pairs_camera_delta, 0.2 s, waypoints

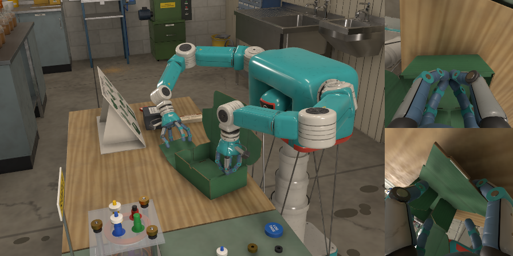R -56 58 1570, 36 92 -19, 85 -24 46, 86, tips 0 -50 124, 51 0 123, 0 50 123, -50 0 123. L 120 142 1297, -1 89 46, -24 45 -86, 5, tips 0 10 123, 8 0 122, 0 -9 123, -9 0 123. Base. Camera 777, -3 -90 -43

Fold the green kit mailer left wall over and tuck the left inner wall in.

R: position x=+0 y=-4 z=-5 rotation rx=+0.2 ry=-0.2 rz=+0.4 grip=+1 thumb thumb_x=+0 thumb_y=+0 thumb_z=+0 index index_x=-1 index_y=+0 index_z=+0 middle middle_x=+0 middle_y=+0 middle_z=+0 ring ring_x=+0 ring_y=+0 ring_z=+0 | L: position x=-1 y=+7 z=+7 rotation rx=-2.6 ry=+0.9 rz=-1.9 grip=-3 thumb thumb_x=+0 thumb_y=+0 thumb_z=-1 index index_x=+18 index_y=+0 index_z=+7 middle middle_x=+0 middle_y=+2 middle_z=-1 ring ring_x=+0 ring_y=+0 ring_z=+0 | base forward=+0 left=+0 turn_left=+0.0
